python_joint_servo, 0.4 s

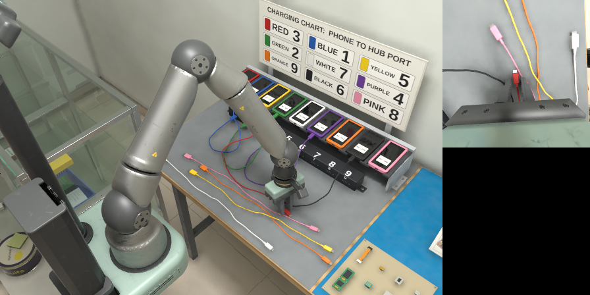R joints -8 40 -33 120 35 28 52, 444 -164 839, -2 -8 -100, -98 21 0, 20. Torso joints 535. Base. Camera -172 -628 1879, 45 54 -71, 72 -69 -7
arm.servo_j([-0.136, 0.705, -0.573, 2.097, 0.610, 0.495, 0.910])
arm.gripper.move(0.020)
torso.move(0.535)
base.move(0.000, 0.000, 0.000)

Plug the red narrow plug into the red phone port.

arm.servo_j([-0.117, 0.708, -0.569, 2.095, 0.610, 0.492, 0.894])
